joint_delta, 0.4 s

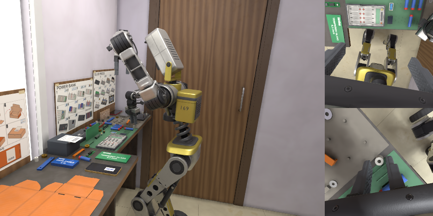R joints 81 40 -93 114 -100 96 3, 370 -167 44, -6 -19 -98, -95 32 0, 25. L joints 152 21 -110 89 -34 99 -118, 334 69 420, 0 0 -100, 0 -100 0, 110. Torso joints 368. Base. Camera -343 1161 515, 34 -91 -23, -93 -37 7

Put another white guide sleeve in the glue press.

R474496483486468475495500 B500500500
